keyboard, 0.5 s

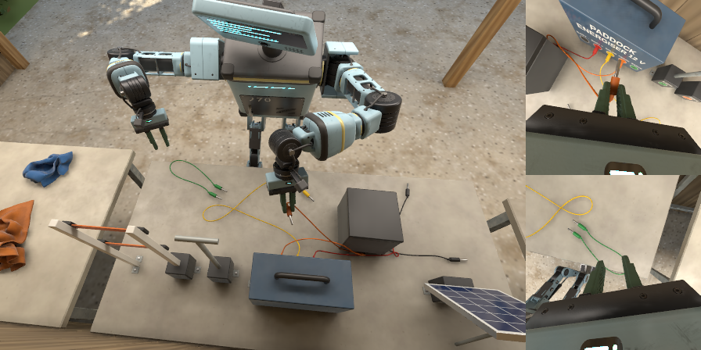R -388 766 582, 11 94 -33, -94 -1 -34, 31. L 58 735 315, 7 89 -44, -98 -1 -19, 13. Base. Camera 997, -2 86 50, 100 2 0

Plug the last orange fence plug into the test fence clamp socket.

L> x13 B -1 -68 0.0
